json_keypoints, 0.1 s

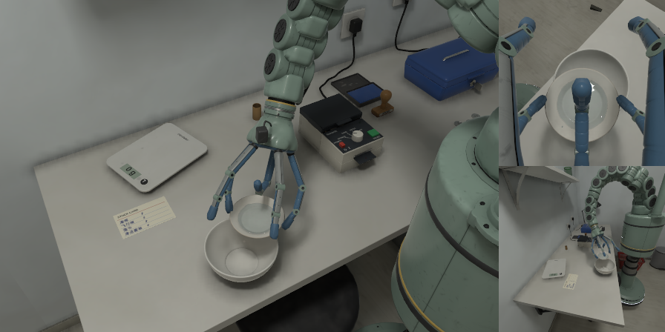R 299 301 133, -40 49 -77, 85 -10 -51, 120, tips 0 -100 191, 95 -31 192, 35 48 193, 23 -32 116, -57 -19 193. Camera -184 576 812, 63 -34 -70, -49 -87 -1
{"arm": {"points": [347.8, 242.6, 226.4, 239.5, 308.2, 169.2, 359.2, 293.6, 97.6], "thumb": [0.0, -100.4, 191.4], "index": [95.1, -30.9, 191.6], "middle": [35.0, 48.2, 193.4], "ring": [22.9, -31.6, 116.3], "little": [-57.2, -18.6, 193.3]}}

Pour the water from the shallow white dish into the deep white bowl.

{"arm": {"points": [318.7, 250.4, 227.5, 220.5, 320.3, 165.7, 327.1, 301.2, 102.3], "thumb": [0.0, -100.1, 191.5], "index": [95.0, -30.9, 191.6], "middle": [26.0, 36.0, 192.6], "ring": [23.1, -31.4, 116.4], "little": [-44.0, -14.2, 192.5]}}
